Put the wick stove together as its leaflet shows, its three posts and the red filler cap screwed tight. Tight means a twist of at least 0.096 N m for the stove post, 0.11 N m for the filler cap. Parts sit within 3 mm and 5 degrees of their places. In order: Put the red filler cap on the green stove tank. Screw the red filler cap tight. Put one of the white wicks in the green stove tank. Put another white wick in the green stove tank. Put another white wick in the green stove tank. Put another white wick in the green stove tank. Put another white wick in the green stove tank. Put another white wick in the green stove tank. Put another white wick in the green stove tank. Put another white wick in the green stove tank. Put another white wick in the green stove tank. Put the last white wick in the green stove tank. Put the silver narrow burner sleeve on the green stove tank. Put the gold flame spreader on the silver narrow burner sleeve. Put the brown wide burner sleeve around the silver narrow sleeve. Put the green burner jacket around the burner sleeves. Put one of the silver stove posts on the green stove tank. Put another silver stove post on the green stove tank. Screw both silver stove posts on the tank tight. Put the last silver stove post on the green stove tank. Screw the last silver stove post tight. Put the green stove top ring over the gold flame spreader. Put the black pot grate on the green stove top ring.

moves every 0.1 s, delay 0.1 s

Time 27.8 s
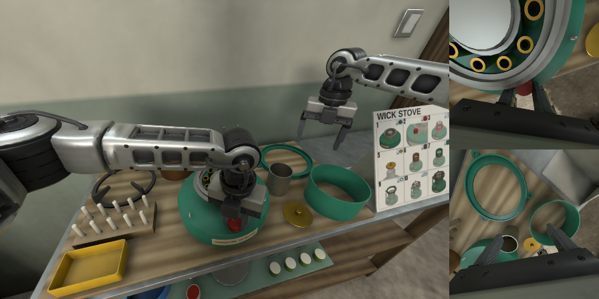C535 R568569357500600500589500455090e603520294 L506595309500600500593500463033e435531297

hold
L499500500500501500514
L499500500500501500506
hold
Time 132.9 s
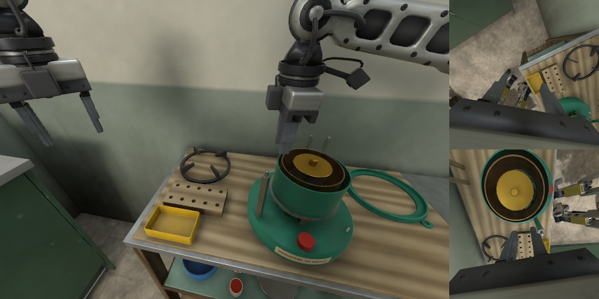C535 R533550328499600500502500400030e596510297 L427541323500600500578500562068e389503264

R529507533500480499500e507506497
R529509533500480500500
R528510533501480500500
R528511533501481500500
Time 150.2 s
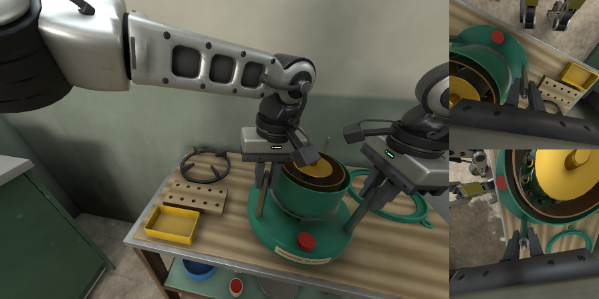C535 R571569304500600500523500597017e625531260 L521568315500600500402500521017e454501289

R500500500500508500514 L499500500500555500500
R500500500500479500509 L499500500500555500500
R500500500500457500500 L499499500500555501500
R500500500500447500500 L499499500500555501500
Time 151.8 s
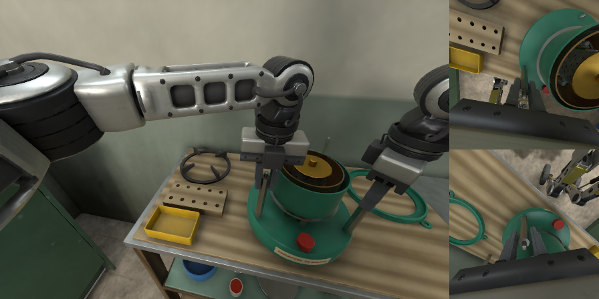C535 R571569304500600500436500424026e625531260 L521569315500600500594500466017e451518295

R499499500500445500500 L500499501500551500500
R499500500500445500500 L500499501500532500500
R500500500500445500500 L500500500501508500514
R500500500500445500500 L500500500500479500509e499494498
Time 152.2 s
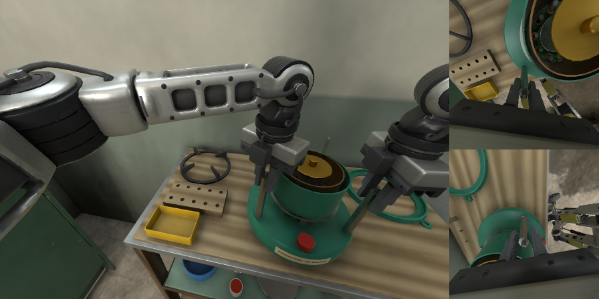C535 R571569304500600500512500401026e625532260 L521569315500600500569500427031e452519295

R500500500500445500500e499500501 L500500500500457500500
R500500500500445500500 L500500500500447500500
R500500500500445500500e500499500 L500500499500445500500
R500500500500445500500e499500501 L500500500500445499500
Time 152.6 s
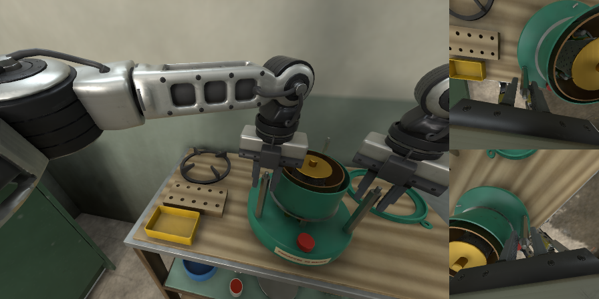C535 R571569304500600500580500441026e625532260 L521569315500600500599500490026e452516295

R500500500500445500500e499500501 L500500500500445499500
R500500500500445500500e499500501 L500500500500445500500
R500500500500445500500e499500500 L501500500500445500500
R500500500500445500500e499499500 L501499500500445500500
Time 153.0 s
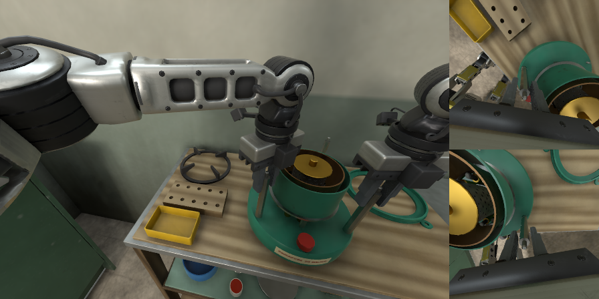C535 R571569304500600500598500518026e625532260 L521569315500600500576500565026e452513294

R500500500500449500500 L500500500500445500500
R500500500500468500500 L500500500500445499500
R500500500500492500483 L500500500500445499500
R500500500500520500500 L499500500500445500500
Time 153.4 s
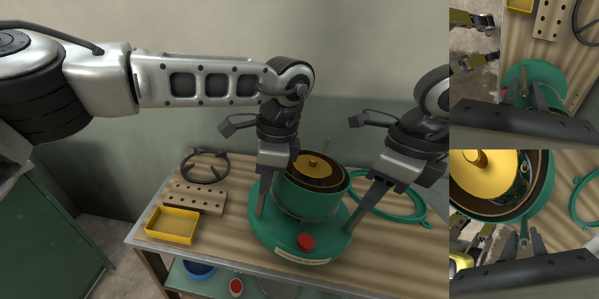C535 R571569304500600500579500561026e625532260 L521569315500600500504500600026e452510293

R500500500500543500500 L500500500500445500500
R500500500500554500500 L500500500500445500500
R500500500500555500500 L500500500500445500500
R500500500500555500500 L500500500500445500500e504489494
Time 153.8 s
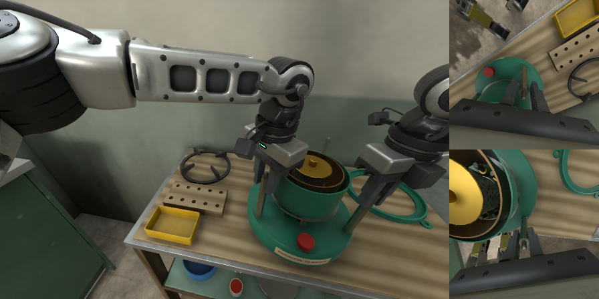C535 R571569305500600500600500494017e625532260 L521569315500600500430500571026e453506291

R500500500500555500500e499500501 L500500500500445500500
R500500500500555500500e499499500 L500499500500445500500
R500500500500555500500e500499500 L500499500500445499500
R500500500500555500500e499500500 L500500500500445500500
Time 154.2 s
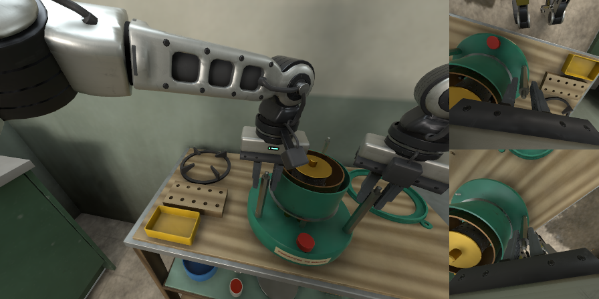C535 R571569305500600500564500423017e625532260 L521569315500600500400500497026e455501289

R500500500500555500500e499500501 L500500500500445500500
R500500500500555500500e499500501 L500500500500446500500
R500500500500555500500e499500501 L499500499500446500500
R500500500500555500500e500499500 L500500500500445500500
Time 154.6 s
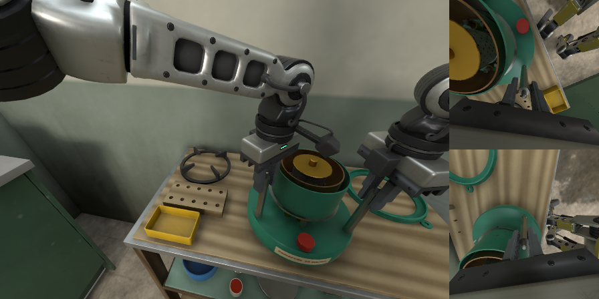C535 R571569304500600500488500401017e625532260 L521569315500600500433500426026e457496286

R500500500500556500500 L500500500500445500500
R500500500500556500500 L500500500500445500500
R500500500500555500500 L500500500500449499500
R500500500500555500500 L500500500500468499500
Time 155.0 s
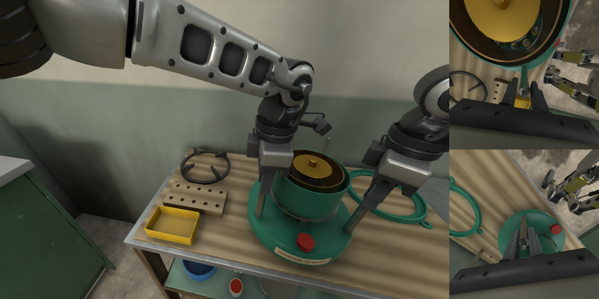C535 R571569304500600500419500441017e625532260 L521569315500600500507500400026e461491282

R500500500500555500500e499500500 L500500500500491500484
R500500500500555500500 L500500500500520500500
R500500500500555500500e500500500 L500500500500543500500
R500500500500555500500 L500500500500554500500
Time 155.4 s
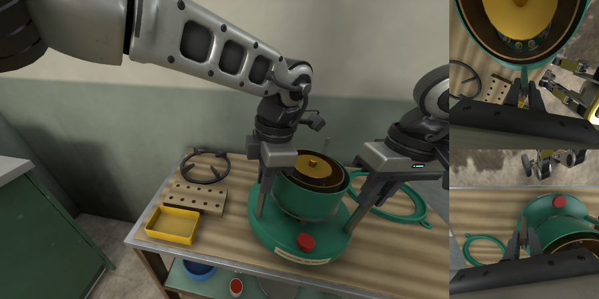C535 R571570304500600500402500518017e625532260 L521569315500600500486500401017e460493283

R500500500500555500500e500500500 L500500500500556500500
R500500500500555500500e500500500 L500500500500555500500
R500499500500555500500e500500500 L500500500500555500500
R500499500501555500500e500500500 L500500500500555500500
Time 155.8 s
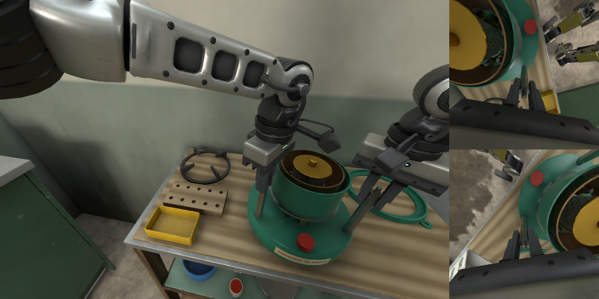C535 R571570304500600500446500584017e625532260 L521569315500600500418500443017e456498287

R500499500500552500500e500500500 L500500499500551500500
R500499500500533500500e500500500 L500500499500532500500
Re500500500 L500500499500512500500
R500499500500502500500e500500500
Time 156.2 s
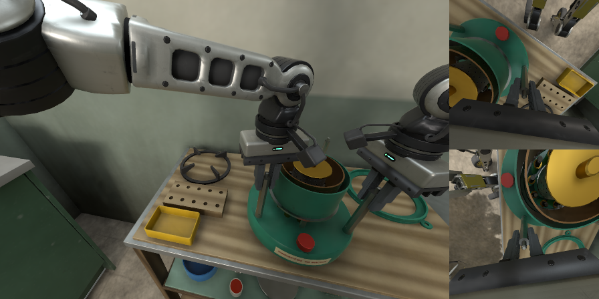C535 R571570304500600500493500600017e625532260 L521569315500600500401500489017e455501289

Re500500500
Re500500500
Re500500500
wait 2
R500499500500522500500 L499500499500522500500
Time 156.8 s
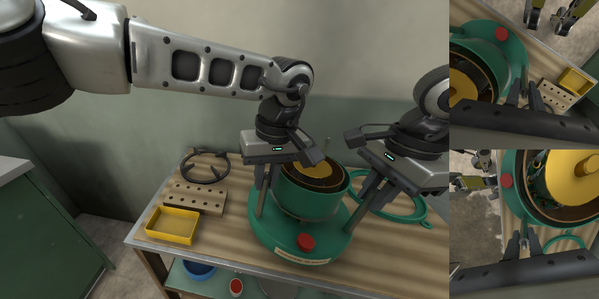C535 R571570304500600500493500600017e625532260 L521569315500600500401500489017e455501289

R500499500500541500500 L499500499500545500500
R500500500500532500500 L499500499500555500500
R500500500500508500514 L499499499500555500500
R500500500500479500509 L499499499500555500500
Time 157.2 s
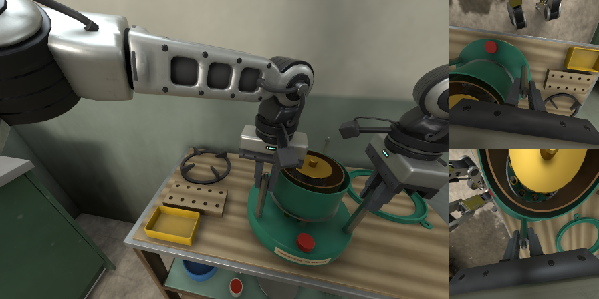C535 R571570304500600500532500595020e625532260 L521569315500600500413500550017e453505291

R500500499500456500500 L499499499500555500500
R500500499500447500500 L499499500500555500500
R500500499500445500500 L498499500500556500500
R499500500501445500500 L498499500500556500500
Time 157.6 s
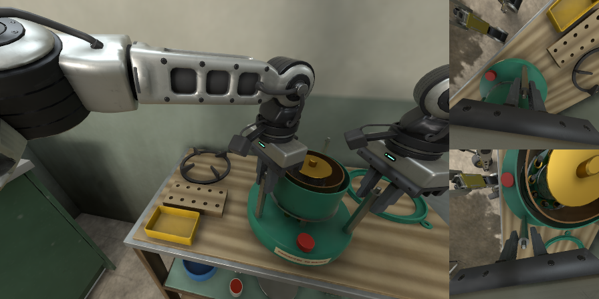C535 R571570304500600500471500596026e625532260 L521569315500600500477500597017e452510293

R499500500501445500500 L498499500500555500500
R499500500500445500500 L498499500500555500500
R500500500500445499500 L498499501500555500500e498503501
R500500500500445500500 L498499501500555500500
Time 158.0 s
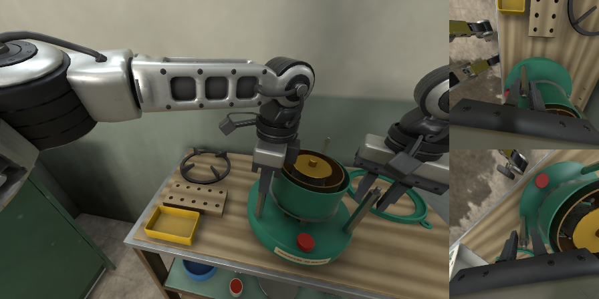C535 R571570304500600500410500544026e625532260 L521569315500600500555500583017e452513294

R500500499500445500500 L499499501500555500500
R500500500500445500500 L499499501500555500500
R499500500500445500500 L499499501500555500500
R499500500500445500500 L499499501500555500500
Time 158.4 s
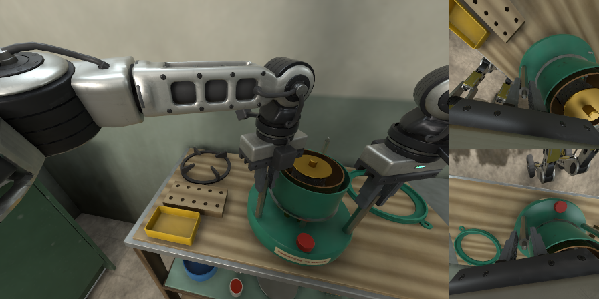C535 R571570304500600500406500465026e625532260 L521569315500600500599500517017e452516295

R500500500500445500500 L499499501500555500500
R500500500500445500500 L499499501500555500500
R500500500500445500500 L500499501500551500500
R500500500500445500500 L500499501500532500500
